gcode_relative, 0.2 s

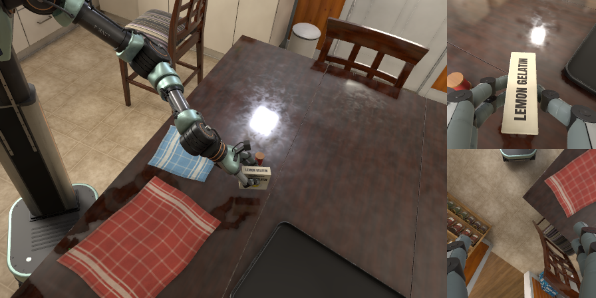R 623 11 1387, 0 0 -100, 0 100 0, 126, tips 0 -75 146, 12 74 147, -12 74 147. L 472 712 1009, 23 73 -64, 95 -31 0, 25, tips 0 21 145, 12 -21 146, -12 -20 147. Camera 989 332 1812, -59 30 -75, 34 93 11

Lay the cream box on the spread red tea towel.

T1 G91 G1 X-0.3 Y-0.4 Z-0.1
T2 G91 G1 X1.0 Y-38.1 Z1.6 A0.0 B0.0 C-6.5 S9.6
